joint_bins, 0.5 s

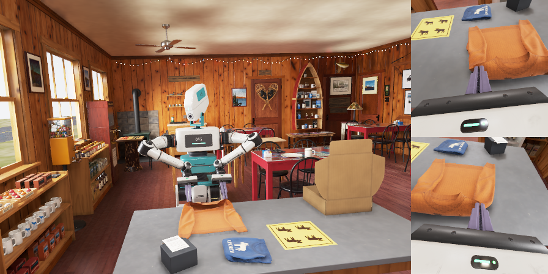R joints 93 27 -125 123 -158 79 121, 507 -110 66, 77 0 -64, -3 -100 -4, 4. L joints 96 27 -128 123 -158 76 124, 508 116 65, 77 0 -64, 3 -100 4, 4. Torso joints 356. Base. Camera 2107 -195 672, -98 12 -13, 13 99 -4

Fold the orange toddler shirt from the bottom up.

127 128 128 126 128 126 127 0 127 128 128 126 128 127 127 0 129 126 128 128
